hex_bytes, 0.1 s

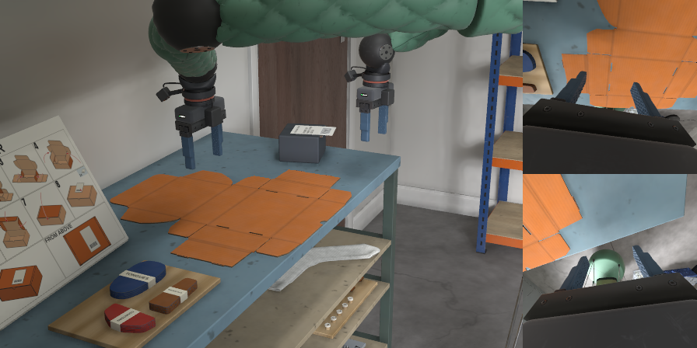R 268 607 1917, -2 100 -4, 59 5 81, 79. L -136 555 1614, 3 100 4, 59 -4 81, 80. Base. Camera 724, -1 35 94, 100 2 0

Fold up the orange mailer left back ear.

90573480B8137F77D55927F07C48507E08067C55AB800800800
